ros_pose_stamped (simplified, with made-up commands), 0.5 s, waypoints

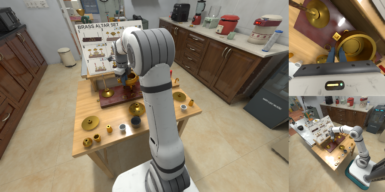R 599 1 111, 0 0 -100, 68 -73 0, 13. Base. Head -23 43. Camera 1 118 550, 67 -29 -68, -39 -92 0
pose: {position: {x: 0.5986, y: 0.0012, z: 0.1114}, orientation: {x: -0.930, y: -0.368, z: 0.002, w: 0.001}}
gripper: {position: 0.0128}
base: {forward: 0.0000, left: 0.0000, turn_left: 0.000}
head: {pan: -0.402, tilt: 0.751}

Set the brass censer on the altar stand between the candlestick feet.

pose: {position: {x: 0.5980, y: 0.0009, z: 0.1040}, orientation: {x: -0.927, y: -0.374, z: -0.004, w: -0.006}}
gripper: {position: 0.0002}
